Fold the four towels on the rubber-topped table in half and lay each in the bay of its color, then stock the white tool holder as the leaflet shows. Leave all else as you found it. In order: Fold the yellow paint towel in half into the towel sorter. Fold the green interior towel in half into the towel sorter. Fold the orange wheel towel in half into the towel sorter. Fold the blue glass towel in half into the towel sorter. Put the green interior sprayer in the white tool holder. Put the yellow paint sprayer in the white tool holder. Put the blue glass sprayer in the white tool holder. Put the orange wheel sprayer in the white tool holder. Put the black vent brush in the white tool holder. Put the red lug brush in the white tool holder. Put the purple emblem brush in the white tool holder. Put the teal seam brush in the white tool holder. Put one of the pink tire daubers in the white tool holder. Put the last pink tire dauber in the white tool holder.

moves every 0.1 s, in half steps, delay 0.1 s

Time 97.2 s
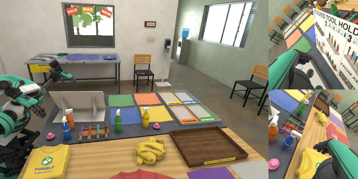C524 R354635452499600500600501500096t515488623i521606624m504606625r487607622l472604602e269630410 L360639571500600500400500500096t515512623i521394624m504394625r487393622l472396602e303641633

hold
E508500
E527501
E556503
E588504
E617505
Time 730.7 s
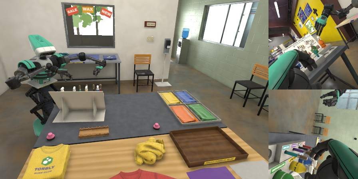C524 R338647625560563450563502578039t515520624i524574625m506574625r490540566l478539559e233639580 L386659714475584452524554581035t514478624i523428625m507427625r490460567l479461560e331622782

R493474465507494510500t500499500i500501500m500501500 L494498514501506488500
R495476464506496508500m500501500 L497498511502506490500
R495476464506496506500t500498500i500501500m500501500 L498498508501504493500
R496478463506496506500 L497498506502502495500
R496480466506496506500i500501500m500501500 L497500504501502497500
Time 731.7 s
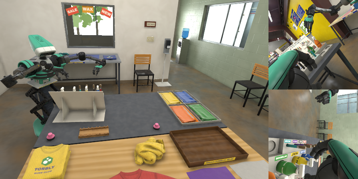C524 R335637609556574462556500583045t515517624i524577625m506577625r490540566l478539559e226635579 L386659718480586454533550580035t514478624i523428625m507427625r490460567l479461560e329621785

hold
hold
hold
B501503499
B502511498
B504522495
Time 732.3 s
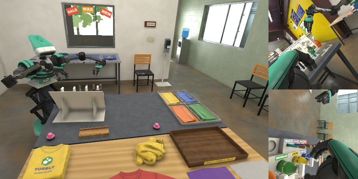C524 R335637609555574462557500582045t515517624i524577625m506577625r490540566l478539559e227635579 L386659718480587454533550580035t514478624i523428625m507427625r490460567l479461560e329621785

R504498507 B507534493
B509545490
B510553488
B511558487
B512561487
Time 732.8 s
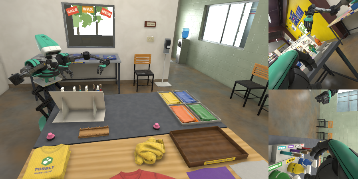C524 R344637622554574460559500581045t515517624i524577625m506577625r490540566l478539559e234635595 L398659730479587454536550579035t514478624i523428625m507427625r490460567l479461560e344621798

B513563486
B513563486
B512559487
B510553489
B508545490
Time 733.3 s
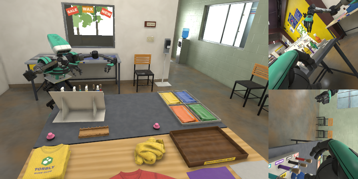C524 R360637644552574457563500578045t515517624i524577625m506577625r490540566l478539559e249635622 L419660749477586455540550577035t514478624i523428625m507427625r490460567l479461560e368621819

B507535492
B505524495
B502512498
B501504499
B503502500
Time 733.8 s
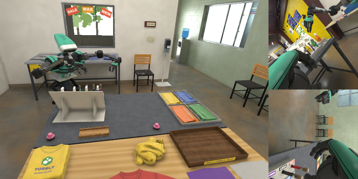C524 R368637654551574456565501576045t515517624i524577625m506577625r490540566l478539559e257635635 L430660758475586456541551576035t514478624i523428625m507427625r490460567l479461560e381621829

B506504500
B508507501
B511509501
B514511501
B516513500
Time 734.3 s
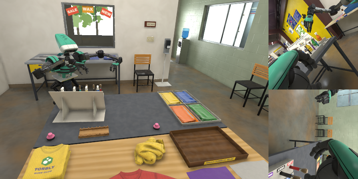C524 R372637655551574456565500576045t515517624i524577625m506577625r490540566l478539559e261635636 L434659758476586456542550576035t514478624i523428625m507427625r490460567l479461560e385621830

B518515500
B521517501
B524519501
B526521501
B528523501
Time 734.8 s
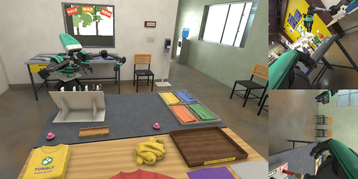C524 R386637657551574457565500576045t515517624i524577625m506577625r490540566l478539559e275635638 L448659760476586456541550576035t514478624i523428625m507427625r490460567l479461560e398621832

B530525501
B532526501
B533527502
B535529502
B536530501
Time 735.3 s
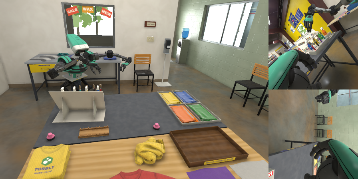C524 R408637661551574457564500577045t515517624i524577625m506577625r490540566l478539559e297635641 L469659764476586456541550576035t514478624i523428625m507427625r490460567l479461560e419621836

B538531501
B539532502
R500500500 B539533502
B540533502
B541533502
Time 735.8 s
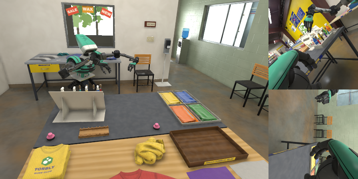C524 R435637666551574457564500577045t515517624i524577625m506577625r490540566l478539559e324635646 L495659770476586456540550576035t514478624i523428625m507427625r490460567l479461560e445621841

B541534501
B541534501
B542534502
B541534502
B541534501
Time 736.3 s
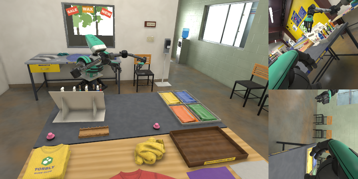C524 R464637671552574457563500577045t515517624i524577625m506577625r490540566l478539559e353635650 L524659776477586455540550577035t514478624i523428625m507427625r490460567l479461560e473621847

B540533502
B539532502
B538531502
B538531501
B537530501
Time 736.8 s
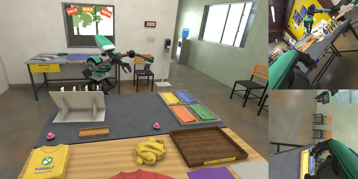C524 R492637677552574458563500578045t515517624i524577625m506577625r490540566l478539559e382635655 L551659782477586455540550577035t514478624i523428625m507427625r490460567l479461560e500621852

B535529501
B533527502
B531526502
B530524501
B528523501
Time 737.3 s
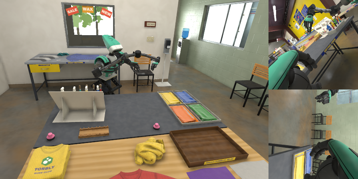C524 R517637682552574458563500578045t515517624i524577625m506577625r490540566l478539559e406635660 L575659787477586455539550577035t514478624i523428625m507427625r490460567l479461560e524621857

B526521501
B523519501
B521517501
B519516501
B516514500
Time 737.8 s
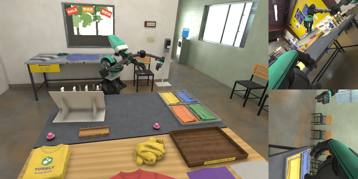C524 R534637685552574458562500578045t515517624i524577625m506577625r490540566l478539559e424635663 L593660791477586455539550577035t514478624i523428625m507427625r490460567l479461560e541621861

B513511500
B511509501
B509507501
B506504500
hold
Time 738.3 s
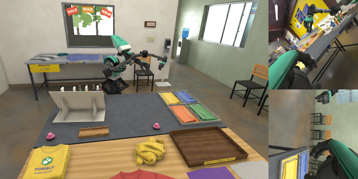C524 R543637687552574458562500578045t515517624i524577625m506577625r490540566l478539559e433635664 L601659793477586455539550577035t514478624i523428625m507427625r490460567l479461560e549621863

B502500501
B505498503
B510494506
B515491509
B519488512
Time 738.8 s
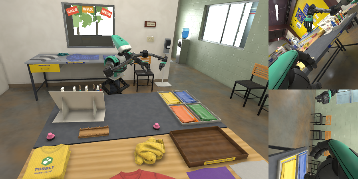C524 R546636687553574459561500579045t515517624i524577625m506577625r490540566l478539559e436635662 L603659793478586455538550578035t514478624i523428625m507427625r490460567l479461560e551621862

B524486515
B528483517
B531481519
B534480521
B537479522
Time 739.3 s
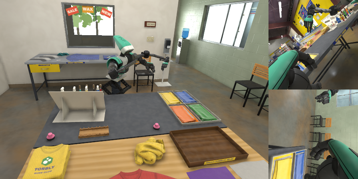C524 R560637679555574462557500582045t515517624i524577625m506577625r490540566l478539559e452635649 L611659788480586454533550580035t514478624i523428625m507427625r490460567l479461560e555621854

B538478523
B539478524
B539478524
B538478523
B537478523
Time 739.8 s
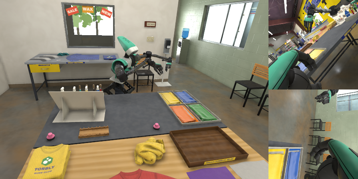C524 R583637670558574467549500587045t515517624i524577625m506577625r490540566l478539559e478635630 L624659783485586452526550582035t514478624i523428625m507427625r490460567l479461560e562621844

B536479522
B533481520
B529483517
B525485515
B521487513
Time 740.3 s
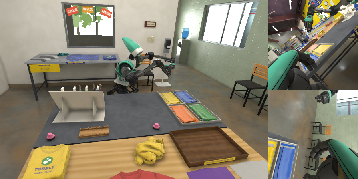C524 R604637663561574472542500591045t515517624i524577625m506577625r490540566l478539559e502635616 L637660779488586451520550584035t514478624i523428625m507427625r490460567l479461560e570621835

B517490511
B512493508
B507496504
hold
hold
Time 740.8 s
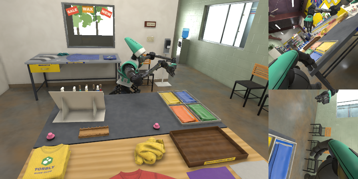C524 R614637660561574474539500592045t515517624i524577625m506577625r490540566l478539559e513635610 L642660778490586451517550585035t514478624i523428625m507427625r490460567l479461560e573621832

hold
hold
hold
R499500496500502500500
R495500491502504499500
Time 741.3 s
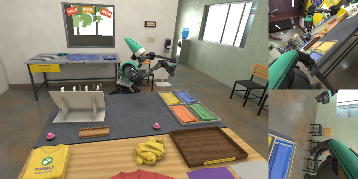C524 R613637661562574474539500592045t515517624i524577625m506577625r490540566l478539559e513635610 L642659778490586451517550585035t514478624i523428625m507427625r490460567l479461560e573621832

R492502481502508499500
R492506473502510499500
R490508466504514499500
R487510458506518500500
R485510450506522500500
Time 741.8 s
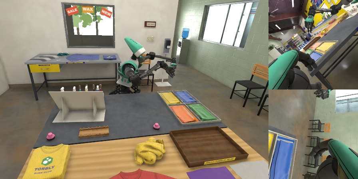C524 R611638655560574470547498588045t515517624i524577625m506577625r490540566l478539559e508635608 L642659778490586451517550585035t514478624i523428625m507427625r490460567l479461560e573621832

R483512444506524498500
R481514437508526498500
R480516433508528500500t500499500i500501500
R478516427508530500500
R478516425508530500500
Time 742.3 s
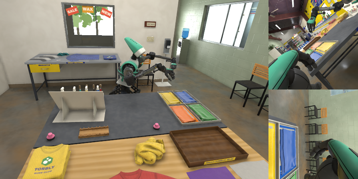C524 R606642639553576462566492575045t515517624i524577625m506577625r490540566l478539559e494633606 L641659778490586451517550585035t514478624i523428625m507427625r490460567l479461560e573621832

R477516421510532499500
R476518420510534499500
R475520418508534500500
R475518416508534500500m500501500
R474520414510536499500
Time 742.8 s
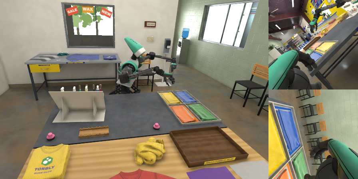C524 R598647617541579455585485551046t515516624i524578625m506577625r490540566l478539559e479628607 L641659778490586451517550585035t514478624i523428625m507427625r490460567l479461560e573621832

R474520414510536497500
R475518416508534498500
R475518418508532500500e478496504
R474518420508532500500e487500504
R475516422508532500500
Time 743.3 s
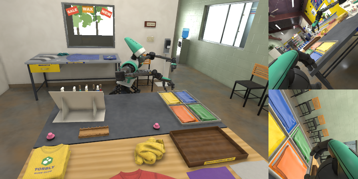C524 R590653594527583451596481519047t515516624i524578625m506578625r490540566l478539559e470625609 L641659778490586451517550585035t514478624i523428625m507427625r490460567l479461560e573621832

R474520426508530500500
R477516430508528498500
R476516432506526498500
R474516433506526500500
R473516431508526500500
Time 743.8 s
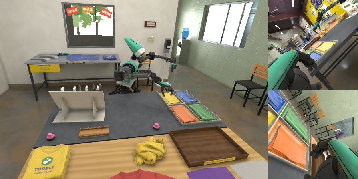C524 R582658575514587452597479491047t515516624i524578625m506578625r490540566l478539559e468624610 L642659778490586451517550585035t514478624i523428625m507427625r490460567l479461560e573621832

R471516429508528500500
R467518426508530500500
R467518426508530500500
R467518426506528498500
R467518426506528498500
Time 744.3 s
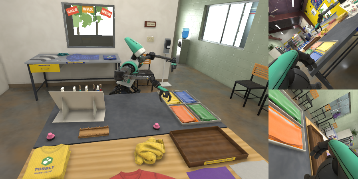C524 R573663555503590457591480464047t515516624i524578625m506578625r490540566l478539559e468624610 L641659778490586451517550585035t514478624i523428625m507427625r490460567l479461560e573621832

R468518428508528500500
R469518432508526500500
R470518434506524498500
R470516436504522499500
R474516441504520501500
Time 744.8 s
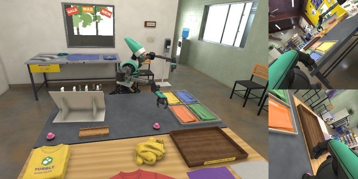C524 R563668537494593464579483441047t515516624i524578625m506578625r490540566l478539559e472626609 L642659778490586451517550585035t514478624i523428625m507427625r490460567l479461560e573621832

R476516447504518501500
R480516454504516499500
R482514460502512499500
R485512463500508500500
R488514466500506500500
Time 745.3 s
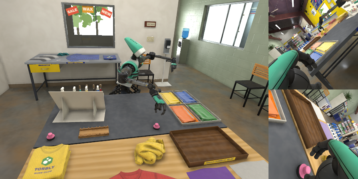C524 R556673523489595470569485429047t515516624i524578625m506578625r490540566l478539559e478629607 L642659778490586451517550585035t514478624i523428625m507427625r490460567l479461560e573621832

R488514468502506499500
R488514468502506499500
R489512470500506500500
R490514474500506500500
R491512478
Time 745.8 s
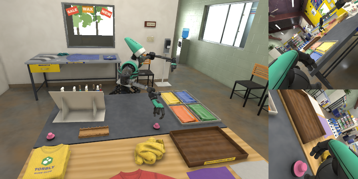C524 R553676514488595472565486425047t515516624i524578625m506578625r490540566l478539559e483632606 L642659778490586451517550585035t514478624i523428625m507427625r490460567l479461560e573621832

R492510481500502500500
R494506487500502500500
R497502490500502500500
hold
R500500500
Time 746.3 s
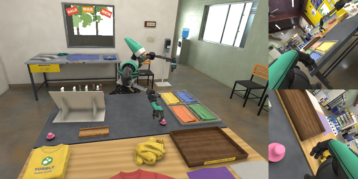C524 R551679510487595473563486423047t515516624i524578625m506578625r490540566l478539559e487634606 L642659778490586451517550585035t514478624i523428625m507427625r490460567l479461560e573621832

hold
hold
R501500502
R505500503
R509500508
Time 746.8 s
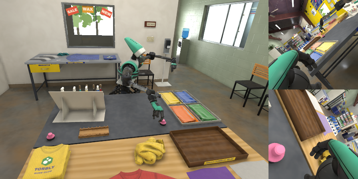C524 R551679510487595472563486423047t515516624i524578625m506578625r490540566l478539559e487634606 L641659778490586451517550585035t514478624i523428625m507427625r490460567l479461560e573621832

R512500511
R515500514
R518502518500498500500
R520504519
R520502519
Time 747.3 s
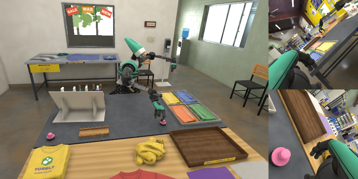C524 R555679513487595472563486424047t515516624i524578625m506578625r490540566l478539559e487634606 L642659778490586451517550585035t514478624i523428625m507427625r490460567l479461560e573621832

R523502520500498500500
R525502520
R525502520
R523502520499498498500
R518502520
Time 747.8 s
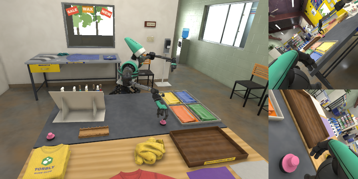C524 R562680519488595472564486424047t515516624i524578625m506578625r490540566l478539559e488635606 L642659778490586451517550585035t514478624i523428625m507427625r490460567l479461560e573621832

R518502518t500501500m500499500
R517500514t501500500i500499500
R514500511
R509500510500498500500
R506500507
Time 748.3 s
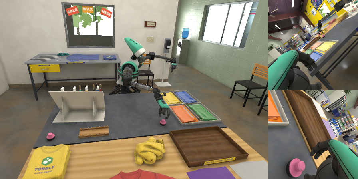C524 R566681522488595472564486425046t515516624i524577625m506577625r490540566l478539559e489636606 L642659778490586451517550585035t514478624i523428625m507427625r490460567l479461560e573621832

hold
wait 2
R500502500
R500504500
R501508502t500501500
R501510502t500500501
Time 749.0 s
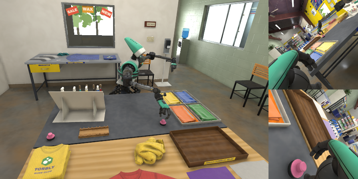C524 R567682523488595472565486425046t515516624i524577625m506577625r490540566l478539559e489636606 L642659778490586451517550585035t514478624i523428625m507427625r490460567l479461560e573621832

R500512500t500504500i500498500m500497499r500500499
R498514501t500501500i500499500m500499500r500499500
R498516501r500499500
R500516500r500500501
R500516500501500502500r500501500
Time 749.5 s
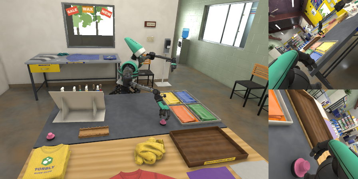C524 R567685523488595472565486425043t515518624i524576625m506576625r490540566l478539559e489636606 L642659778490586451517550585035t514478624i523428625m507427625r490460567l479461560e573621832

R500516500
R500514500m500499500
R498512501
R498508501e498494501
R500504500
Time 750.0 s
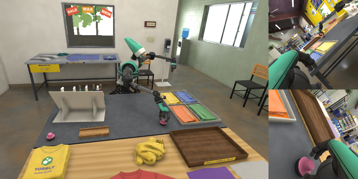C524 R567689523487595472565487425043t515517624i524576625m506576625r490540566l478539559e490638606 L642659778490586451517550585035t514478624i523428625m507427625r490460567l479461560e573621832

hold
hold
hold
Rt500503500i500498500m500498500
Ri500499500
Rt500509499i499496500m500496499r500500498l501500499
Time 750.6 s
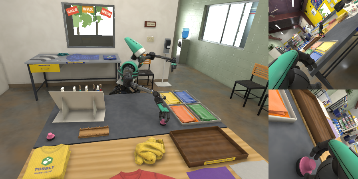C524 R567690523488595472565486425041t515519624i524575625m506574625r490540566l478539559e490637606 L642659778490586451517550585035t514478624i523428625m507427625r490460567l479461560e573621832

Rt500501500i500499500m500499500r500499500l501500500
Rt500505499i500497499m500497499r500500499l500500499
Rt499500500i500499500m500499500r500500501l500500501
Rt500502500
Rt500507499i500496500m500497500r500500498l500500499
Rt500499501i500499501m500499501r499500500l500500501
Rt500499500i500500501r500500501l500500501
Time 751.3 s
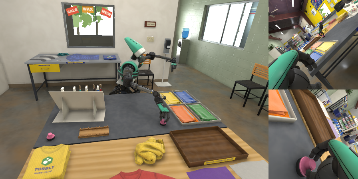C524 R567690523488595472565486425027t515528623i524570625m506569625r490540565l479539559e490637606 L642659778490586451517550585035t514478624i523428625m507427625r490460567l479461560e573621832

R499498502t500505499i500497499m500497499r500501500l501500500
Rt501514497i499492498m500493498r500500497l501500497
Rt500500501i500497500m500499500r500500501l501500500
Rt500503500i500497500m500497500r500500499l500500499
Rt501509498i500494499m500494498r500500497l500501498
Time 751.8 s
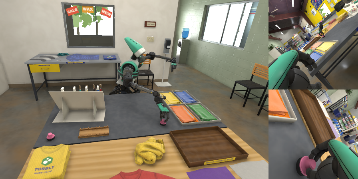C524 R567690523488595472565486425024t515529624i523567625m506568625r490540565l479539559e490637606 L641659778490586451517550585035t514478624i523428625m507427625r490460567l479461560e573621832

Rt501513496i499493498m500493497r500500497l500500497
Rt501515495i499492498m500491497r500500497l501500498
Ri499492498r500500497l501501498
Rt501514496l501501498
R500500500r500501497l500500498
Rl500500498
hold
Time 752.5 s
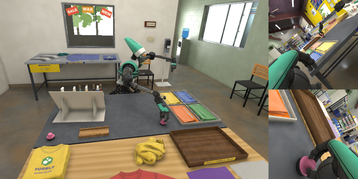C524 R567690523488595472565486425021t515530624i524565625m507566625r490541559l479540553e490637606 L642659778490586451517550585035t514478624i523428625m507427625r490460567l479461560e573621832

Rr500501498l500501498
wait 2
R500498500r499501499l500501499
R500494500
R500488500
R498482501
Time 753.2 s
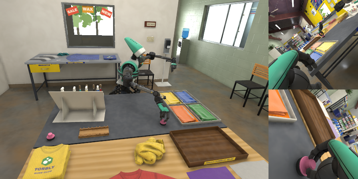C524 R567689523487595472565487425021t515530624i524565625m507566625r490542556l478542551e490637606 L642659778490586451517550585035t514478624i523428625m507427625r490460567l479461560e573621832

R498478501
R500478500
R500478500
R500478500
R500478500
